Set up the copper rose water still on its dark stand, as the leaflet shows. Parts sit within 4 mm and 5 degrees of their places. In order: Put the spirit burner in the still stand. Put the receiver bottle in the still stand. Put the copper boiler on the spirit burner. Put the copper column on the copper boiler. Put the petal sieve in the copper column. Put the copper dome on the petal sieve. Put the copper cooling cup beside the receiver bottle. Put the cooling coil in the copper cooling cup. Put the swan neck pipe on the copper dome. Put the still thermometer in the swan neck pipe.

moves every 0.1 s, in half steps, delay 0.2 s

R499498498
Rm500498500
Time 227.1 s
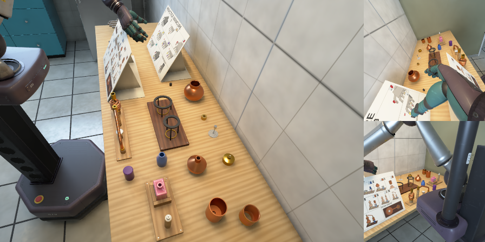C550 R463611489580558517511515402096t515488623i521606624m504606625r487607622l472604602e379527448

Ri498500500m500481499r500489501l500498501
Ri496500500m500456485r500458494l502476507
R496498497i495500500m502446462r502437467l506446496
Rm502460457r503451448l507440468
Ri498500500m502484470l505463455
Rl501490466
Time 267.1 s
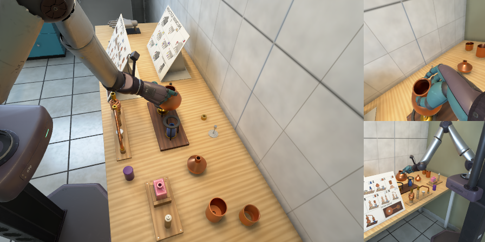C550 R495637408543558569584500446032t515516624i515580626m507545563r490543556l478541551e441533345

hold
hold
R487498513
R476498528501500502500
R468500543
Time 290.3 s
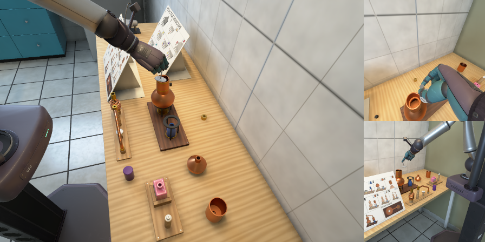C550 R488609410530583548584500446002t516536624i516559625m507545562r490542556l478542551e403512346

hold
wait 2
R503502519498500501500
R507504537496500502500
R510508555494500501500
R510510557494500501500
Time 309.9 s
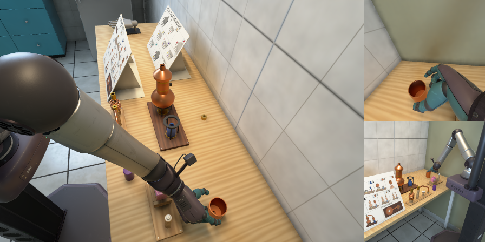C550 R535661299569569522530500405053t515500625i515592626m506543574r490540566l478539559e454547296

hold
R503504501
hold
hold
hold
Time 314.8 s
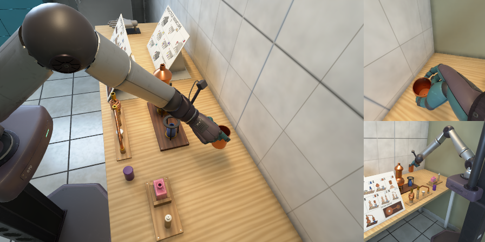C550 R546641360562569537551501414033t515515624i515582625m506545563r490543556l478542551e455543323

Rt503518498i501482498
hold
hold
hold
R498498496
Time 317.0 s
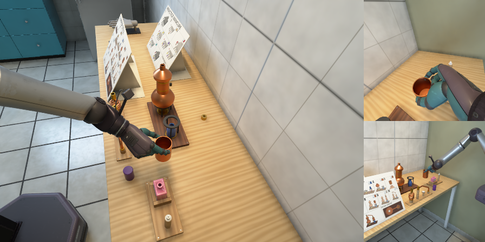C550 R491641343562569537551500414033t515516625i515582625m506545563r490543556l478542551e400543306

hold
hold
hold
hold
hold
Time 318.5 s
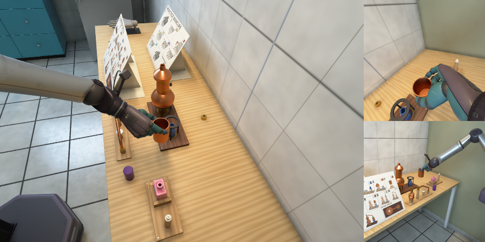C550 R490635362559569542558500418033t515516625i515582625m506545563r490543556l478542551e396544312

R502496521500498500500
R499496507
hold
hold
hold
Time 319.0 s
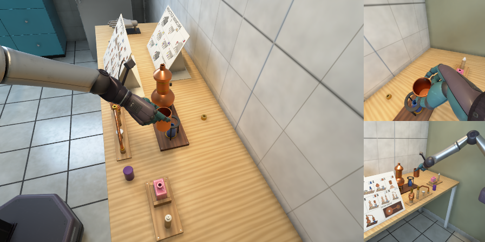C550 R491634372557570543561500420033t515516625i515582625m506545563r490543556l478542551e397547317

hold
R509498513
R521500530
R530502543
R535502548502500499500
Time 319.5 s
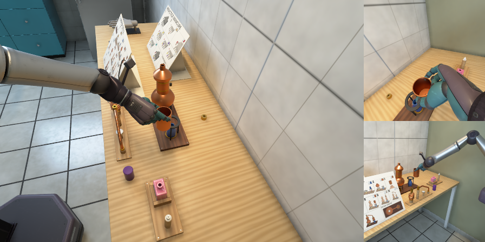C550 R491634372557570544561500421033t515516625i515582625m506545563r490543556l478542551e397547317

R533506544
R528512538
R516518523
R508522512
R502522504
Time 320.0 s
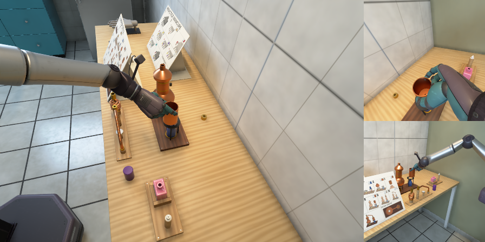C550 R498635381557569544561500421033t515516625i515582625m506545563r490543556l478542551e400556323

R499522498
R497516499
hold
hold
hold
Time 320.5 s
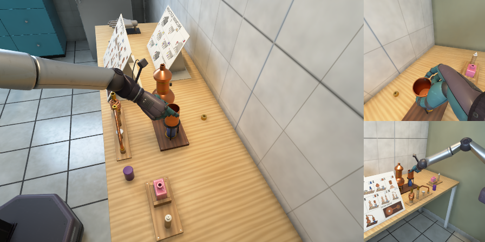C550 R499640383557569544561500421033t515516625i515582625m506545563r490543556l478542551e401560325

Rt501509499i501491499
R496496496t499500500i499500500
R484482486t500498500i500502500
R468466476t500496500i500504500
R444444468t500487500i501510500m500499503r500499502l500499501
R421436466i500509500m500500506r501497503l501497503
R397450486502500499500t500493500i500503500m500499507r500498506l500499504
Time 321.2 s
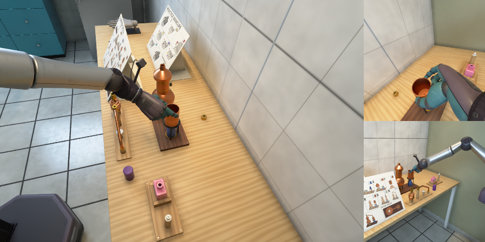C550 R497638382557569544561500421037t515513625i515585625m506545563r490543556l478542551e400557324

R380476510i500498500m500500506r500499504l501499503
R372500534502500499500m500500505l501499506
R370514549504500498500r500500502
R370520553503500496500m500500502r500500502
R370524553r500500502
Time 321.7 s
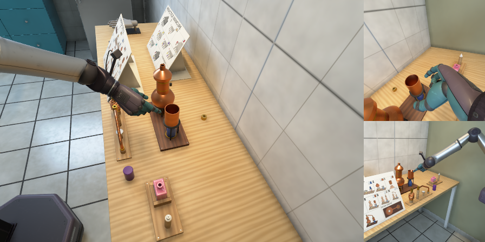C550 R478631381558568545561501421050t515503625i515591625m506544572r490540562l479539556e392542321

R371524555503500496500r500500502
R371524555r500500502
R371524555503500496500r500500502
R371524555
R376522552
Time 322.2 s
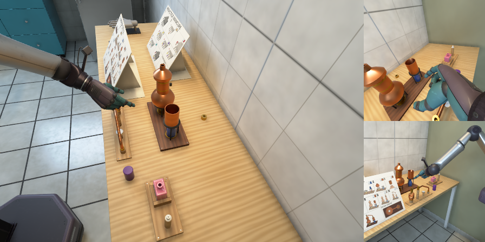C550 R453635392559566546561501421050t515503625i515591625m506544574r490540565l479539559e387540330

R384520549501500497500
R404516541
R426514530502500499500
R454508516502500499500
R477502507
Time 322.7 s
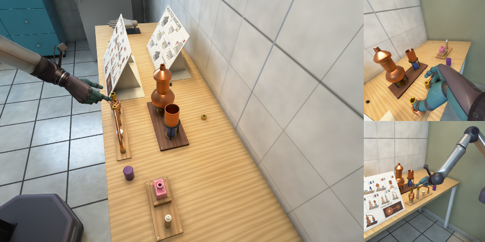C550 R429640402560565546561500421050t515503625i515591625m506544574r490540566l479539559e382543341

hold
hold
hold
R508510507t500510500i500488500
R519522515
R529532523t500509500i500489500
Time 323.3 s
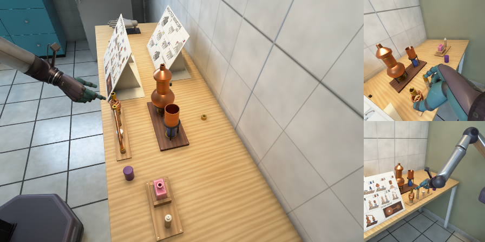C550 R424641404560564547561501421050t515503625i515591625m506544574r490540566l479539559e381544344

R533536526499500498500t500508500
R533536526t500508500i500495500
R532534524t500501499i500495499
R528528520t500502500i500497500
R522522514t500504499i500495499
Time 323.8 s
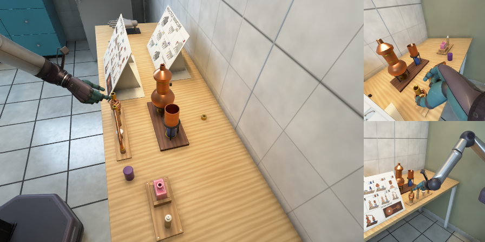C550 R429647409561564547561500421028t515517625i515576626m506544574r490540566l479539559e383550348

R513514509t501511498i501490498m500500497r500500497l500501498
Rt500501500i500501500m500500501r500500501l500501500
Rm500500501r500500501l500500501
hold
hold
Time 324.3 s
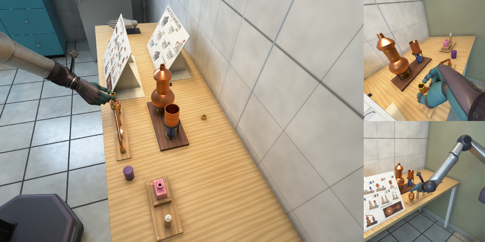C550 R433651412561564547561500421017t516524623i516568624m506543573r490540565l479540558e384555350

Rt500506500i500496500
hold
Rt500506500
Rt500505500i500496500
Rt500504500
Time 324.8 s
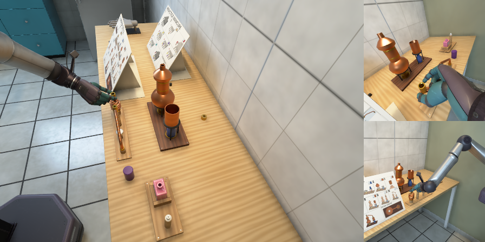C550 R433651412561564547561500421017t515525624i515570625m506543574r490540566l479539560e384556350

Rt500504500i500496500
Rt500504500i500496500
Rt500504500i500496500
Rt500504500i500496500
Rt500501500i499500500
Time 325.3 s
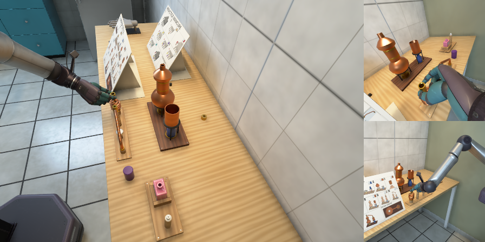C550 R433651412561564547561500421008t515532625i516565625m506543574r490540566l479539560e384556350

Rt500506498i500494498m500500499r500500499l500500499
Rt501512496i502488496m500500497r500500497l501500497
R498494496t502517494i503483494
R498470496m500500497r500500497l501501497
R498440496i502484495m500500497r500500497l501500497
R504402494m500500497r500500497l500500498
R512378488m500500497r500500497l500500498
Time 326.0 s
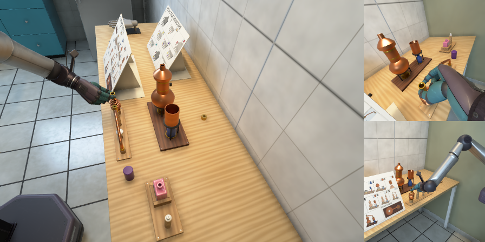C550 R433650412561564547561500421004t515534624i516563625m506544571r490540563l479540556e384555350

R534370474
R558378460m500500497r500501497l500501498e496430424
R580390445
R593400436t501516495m500500497r500501498l500501498
R601408430
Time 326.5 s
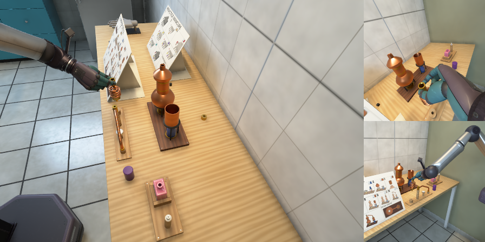C550 R439627408561564547561500421004t515534624i515563625m506544566r490541558l479540553e382541340

R607416427
R612428424m500501499r499501499l500501499
R617440420
R620454418
R622464417r500502499
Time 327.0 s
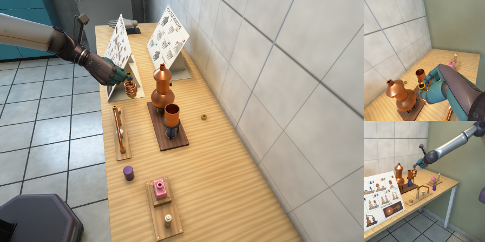C550 R461611395561564547561500421005t515534624i515563625m506544563r490542557l478542551e382532325

R622476417
R615484421
R596492432
R571496449
R542496468
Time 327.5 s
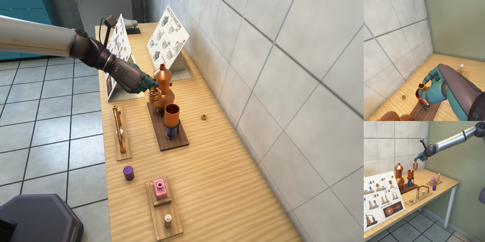C550 R485605380561565546561500421005t515534624i515563625m507545563r490543556l478542551e387533315

R520496481
hold
hold
hold
hold
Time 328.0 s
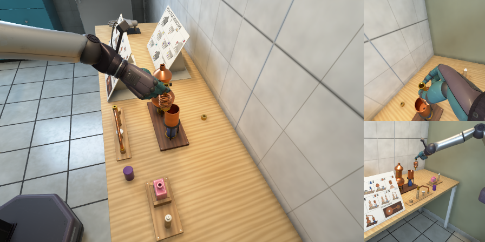C550 R492605375561564547561500421005t515534624i515563625m507545563r490543556l478542551e390536312

R499498498
hold
hold
hold
R510498515
R522500531503500501500
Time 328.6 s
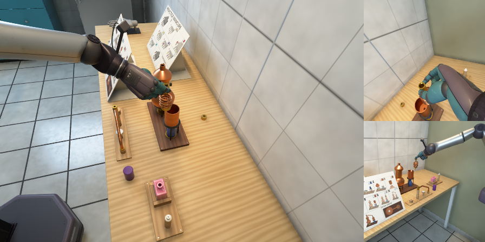C550 R493605375561564547561500421005t515534624i515563625m507545563r490543556l478542551e390536312

R531506545
R531514545
R522524531
R511532517
R504538504
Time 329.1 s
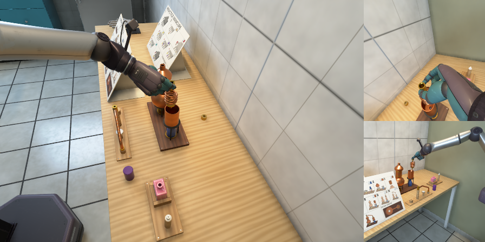C550 R498607381560564547561501421005t515534624i515563625m507545563r490543556l478542551e393541316

R500540500
R499548498
R497554499
R497562499
R497564499
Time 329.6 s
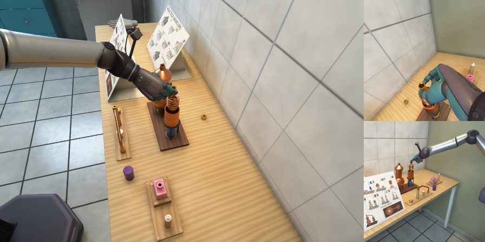C550 R499615383561564547561501421005t515534624i515563625m507545563r490543556l478542551e396546319

R498566496
R498564496
R496554497
R497542499
R497526499
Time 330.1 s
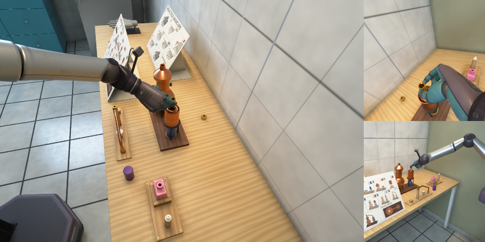C550 R499628383560564547561501421005t515534624i515563625m507545563r490543556l478542551e398553322

hold
hold
Rt503516495
hold
hold
R496498497t501508498i501492498
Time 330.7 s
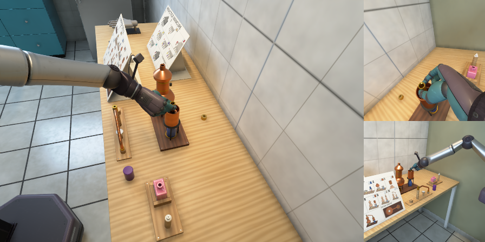C550 R499633383561564547561501421005t515534624i515563625m507545563r490543556l478542551e400556323

R495494494t499500500i500499500
R481482485t500498500i500502500
R467466474t500496500i500504500
R439452459498494496500t500489500i500509500m500500502r500499502l500499501
R416448448496490493500m500499505r500496504l501497503
